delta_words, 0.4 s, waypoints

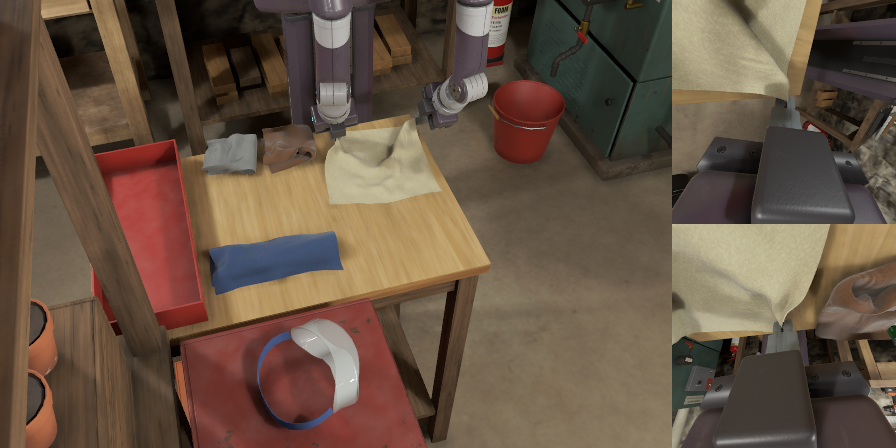R -31 1046 1247, -1 89 46, -98 9 -19, 3. L 171 1043 1288, -34 79 51, -19 -59 78, 2. Base. Camera 1874, -2 74 68, 100 3 0

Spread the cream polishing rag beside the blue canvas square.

R left 1 up 3 away 9 tipnear 1 close 2 L left 1 up 4 away 9 tipnear 1 close 2 B442502498
